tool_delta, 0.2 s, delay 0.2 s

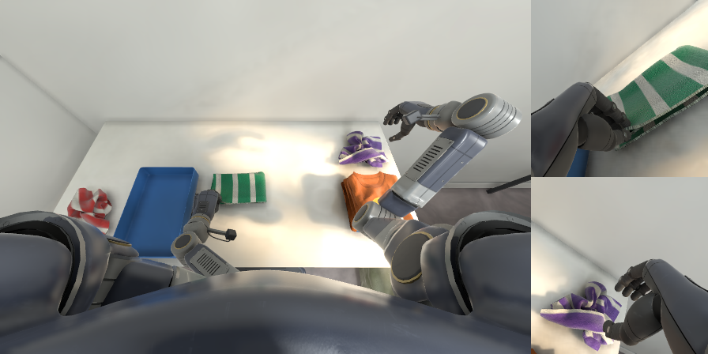R 403 433 402, 0 99 15, 1 -15 99, 47, tips 15 16 124, 21 77 126, 4 77 125, -12 78 122, -27 80 109. L -182 634 237, 0 91 41, -1 41 -91, 0, tips 15 -37 126, 22 -52 126, 3 -52 127, -13 -47 122, -28 -50 109. Base. Head 0 62. Camera 666, 0 88 47, 100 0 0

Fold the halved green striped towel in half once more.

R500500500500500500499t500499501i501500500m500499500r500500499 L499499500500500500499t502481493i498510496m501508496r501499500l501501500 B500500500
